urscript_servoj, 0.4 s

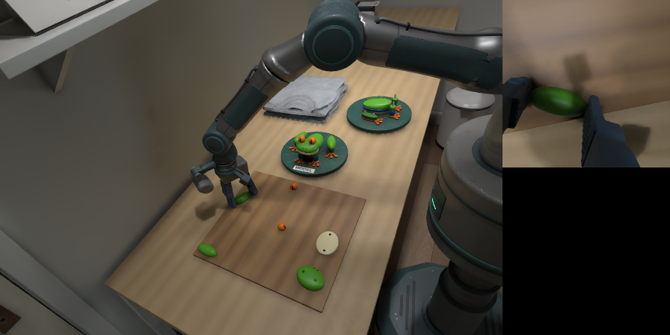R joints -9 66 69 5 41 40, 721 119 20, 6 7 -100, 58 81 9, 64. Torso joints 268. Base. Camera 302 673 748, 38 -65 -66, -92 -35 -18
servoj([-0.1485, 1.1464, 1.2038, 0.0949, 0.7240, 0.7014])
rq_move(73)
set_torso([0.268])
set_base([0.000, 0.000, 0.0000])

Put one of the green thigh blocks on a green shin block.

servoj([-0.1479, 1.1149, 1.2236, 0.0961, 0.7348, 0.7010])
rq_move(87)
set_base([0.000, 0.000, -0.0002])
